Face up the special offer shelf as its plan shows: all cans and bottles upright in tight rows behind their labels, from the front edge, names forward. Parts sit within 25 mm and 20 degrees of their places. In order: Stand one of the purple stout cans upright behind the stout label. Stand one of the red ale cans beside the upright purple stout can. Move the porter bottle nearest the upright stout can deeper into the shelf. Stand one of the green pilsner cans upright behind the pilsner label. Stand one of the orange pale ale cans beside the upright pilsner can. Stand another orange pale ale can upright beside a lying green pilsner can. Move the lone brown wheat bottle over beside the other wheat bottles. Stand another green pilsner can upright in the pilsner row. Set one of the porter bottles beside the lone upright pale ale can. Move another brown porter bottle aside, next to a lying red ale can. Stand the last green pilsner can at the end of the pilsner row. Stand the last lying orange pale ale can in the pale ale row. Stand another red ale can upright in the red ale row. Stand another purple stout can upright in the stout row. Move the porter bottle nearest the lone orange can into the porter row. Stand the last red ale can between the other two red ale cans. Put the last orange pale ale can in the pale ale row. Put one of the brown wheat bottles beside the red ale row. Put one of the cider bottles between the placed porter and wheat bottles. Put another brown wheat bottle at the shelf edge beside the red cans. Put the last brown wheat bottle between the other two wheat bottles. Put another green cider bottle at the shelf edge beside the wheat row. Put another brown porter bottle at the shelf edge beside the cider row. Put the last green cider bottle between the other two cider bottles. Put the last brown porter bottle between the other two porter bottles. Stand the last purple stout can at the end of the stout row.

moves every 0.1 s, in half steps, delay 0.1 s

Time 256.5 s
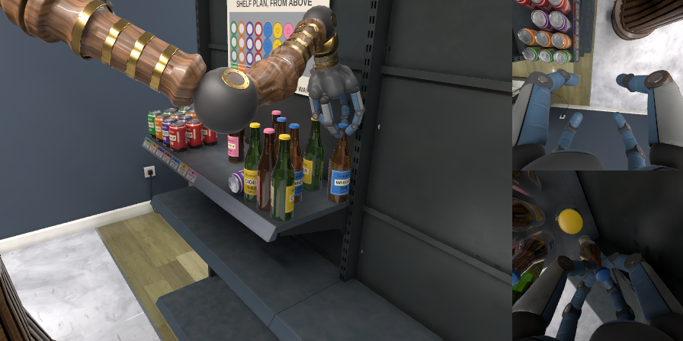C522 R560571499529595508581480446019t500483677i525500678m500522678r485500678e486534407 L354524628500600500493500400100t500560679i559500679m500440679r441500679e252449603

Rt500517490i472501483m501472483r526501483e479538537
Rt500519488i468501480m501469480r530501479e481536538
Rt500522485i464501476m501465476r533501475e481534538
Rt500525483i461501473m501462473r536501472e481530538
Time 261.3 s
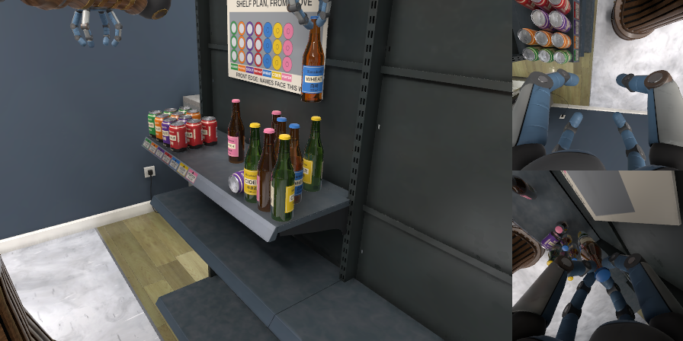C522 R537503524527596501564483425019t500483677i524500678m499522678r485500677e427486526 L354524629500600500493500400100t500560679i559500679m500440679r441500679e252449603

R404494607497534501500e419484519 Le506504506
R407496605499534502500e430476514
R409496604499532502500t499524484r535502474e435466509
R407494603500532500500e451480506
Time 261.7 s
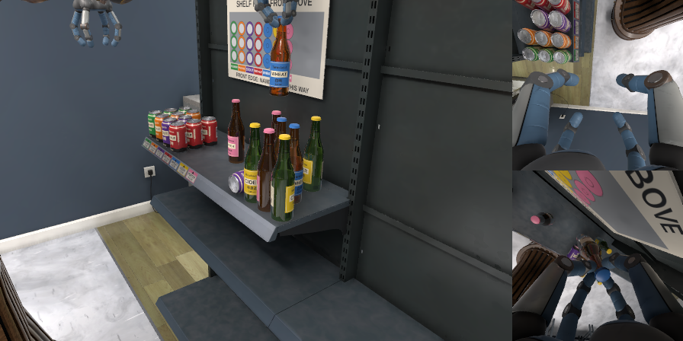C522 R517503548524597493542483411019t500483677i524500678m499522678r485500677e407478531 L354524628500600500493500400100t500560679i559500679m500440679r441500679e252449603

R405494603502534501500e463486502
R405496603502534501500e470460502
R408494601500532500500e484458499
R409494600500532500500e502470494
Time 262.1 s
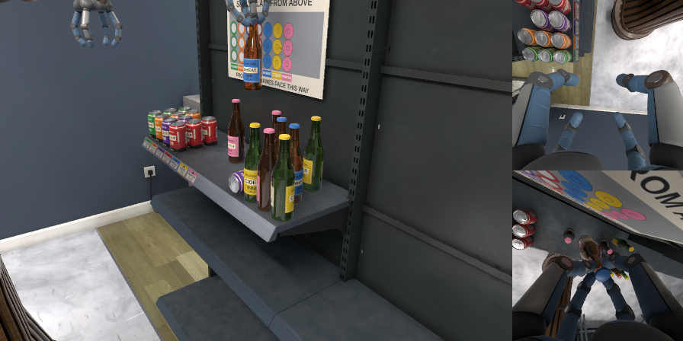C522 R496503572521597486517482403019t500483677i524500678m499522678r485500678e396472532 L354524628500600500493500400100t500560679i559500679m500440679r441500679e252449603

R416506590500530500500e522484497
R425512582502528501500e532484494
R437530571503524499500t499524483i460501471m503462472e541490497
R444548559502520501500e544504494
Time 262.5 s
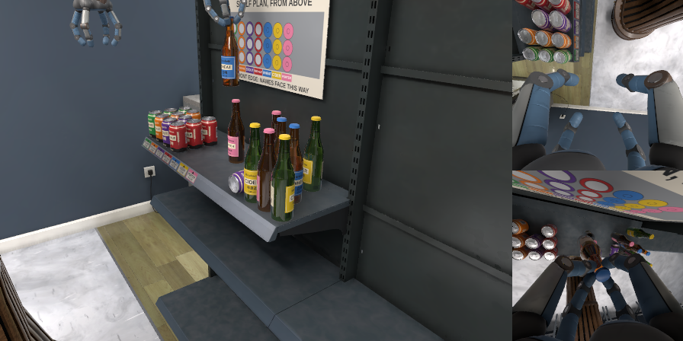C522 R477505594519596480494481402019t500484677i524500678m499522678r485500678e397467532 L354524629500600500493500400100t500560679i559500679m500440679r441500679e252448603

R452566547502518501500e544514494
R462582538502514501500e548522495
R471594528502510501500e546532495
R480604516502508501500e539542497
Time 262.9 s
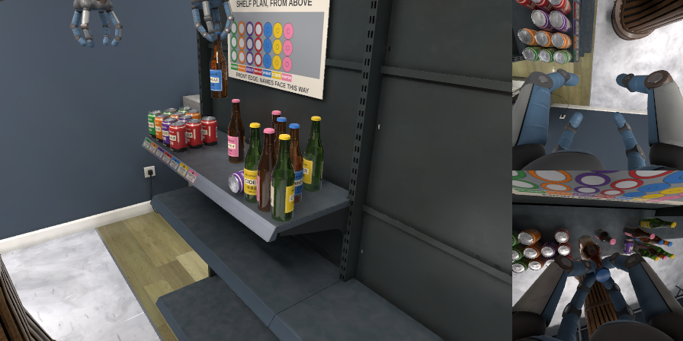C522 R466520606517596477480481404019t500483677i524500678m500522678r485500678e404471531 L354524628500600500493500400100t500560679i559500679m500440679r441500679e252449603

R487608506502504501500t499524484i460502471r534502474e527548496
R495606496e517552500
R499604491502500501500e516552497
R499598491
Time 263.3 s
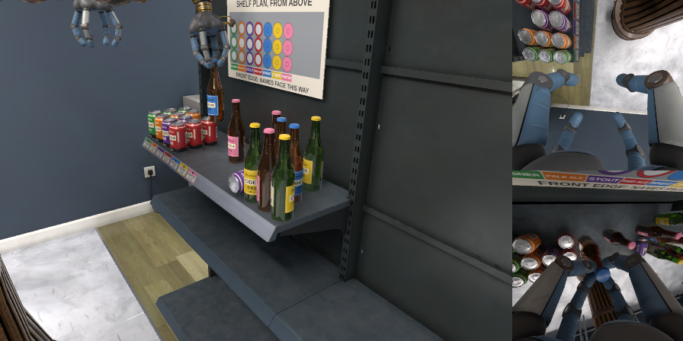C522 R463544610516596476477480405019t500484677i524500678m500522678r485500677e406482531 L354524628500600500493500400100t500560679i559500679m500440679r441500679e252449603

R499586491
R499572491
R499554491
R497536490
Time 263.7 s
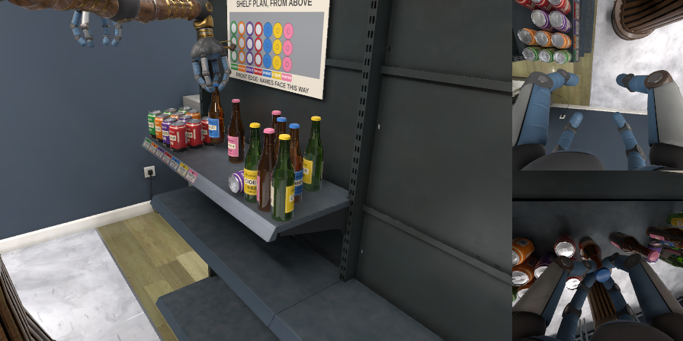C522 R463565610516596477476481405019t500484677i524500678m500522678r485500677e409492530 L354524628500600500493500400100t500560679i559500679m500440679r441500679e252449603

R497518490
R497504490t499523485i462502473m503463474r533503477
R496498488t499511493i480501489m502481489r517501490
Rt500499500i499500500m500499500r500499500
